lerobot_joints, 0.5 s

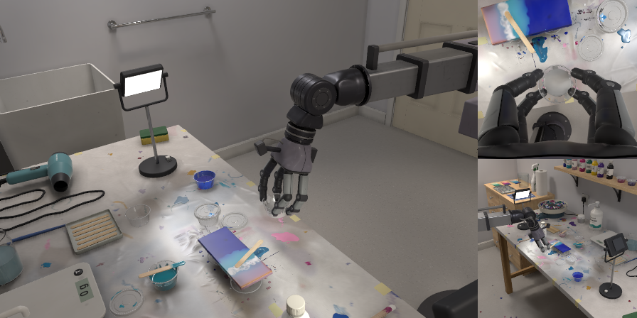R joints -77 107 99 1 -70 87, 212 751 84, 5 33 -94, 99 -17 0, 42, tips 18 -29 147, 18 29 147, -18 26 146, -18 -26 146. Torso joints 745. Camera -353 1153 572, 77 -43 -48, -52 -85 -7
{"j1.pos": -77.4, "j2.pos": 107.0, "j3.pos": 98.7, "j4.pos": 1.4, "j5.pos": -70.3, "j6.pos": 86.7, "grip.pos": 33, "thumb_x.pos": 18.4, "thumb_y.pos": -28.8, "thumb_z.pos": 146.6, "index_x.pos": 18.4, "index_y.pos": 28.9, "index_z.pos": 146.6, "middle_x.pos": -18.4, "middle_y.pos": 25.9, "middle_z.pos": 146.5, "ring_x.pos": -18.4, "ring_y.pos": -26.4, "ring_z.pos": 146.4, "t1.pos": 745.3}

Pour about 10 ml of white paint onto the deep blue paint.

{"j1.pos": -65.8, "j2.pos": 121.9, "j3.pos": 113.8, "j4.pos": 9.5, "j5.pos": -73.5, "j6.pos": 58.7, "grip.pos": 21, "thumb_x.pos": 18.4, "thumb_y.pos": -25.1, "thumb_z.pos": 145.7, "index_x.pos": 18.4, "index_y.pos": 21.3, "index_z.pos": 145.0, "middle_x.pos": -18.4, "middle_y.pos": 20.0, "middle_z.pos": 144.9, "ring_x.pos": -18.4, "ring_y.pos": -20.4, "ring_z.pos": 145.0, "t1.pos": 745.3}
